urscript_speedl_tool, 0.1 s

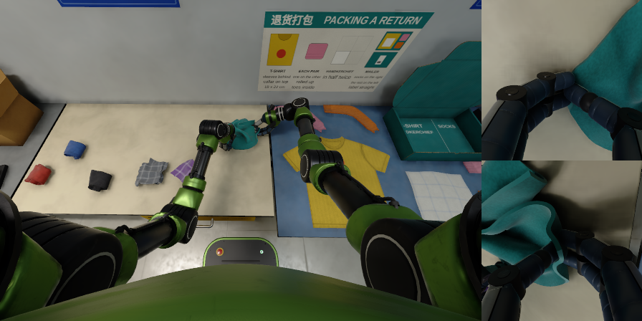R 88 786 580, -47 88 2, 88 47 -2, 0, tips 0 -6 146, 12 5 147, -12 5 147. L -62 801 500, 2 100 3, 59 -4 80, 0, tips 0 11 141, 12 4 143, -12 3 143. Base. Head 0 62. Camera 1615, 0 88 47, 100 0 0

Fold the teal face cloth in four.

speedl(in_tool([0.000, 0.000, 0.000, 0.00, 0.00, 0.00]), a=5) # right
rq_move(255) # right
set_thumb([0.000, 0.000, 0.000]) # right
set_index([0.000, 0.000, 0.000]) # right
set_middle([0.000, 0.000, 0.000]) # right
speedl(in_tool([0.000, 0.000, 0.000, 0.00, 0.00, 0.00]), a=5) # left
rq_move(255) # left
set_thumb([0.000, 0.000, 0.000]) # left
set_index([0.000, 0.000, 0.000]) # left
set_middle([0.000, 0.000, 0.000]) # left
set_base([0.000, 0.000, 0.00])
set_head([0.00, 0.00])
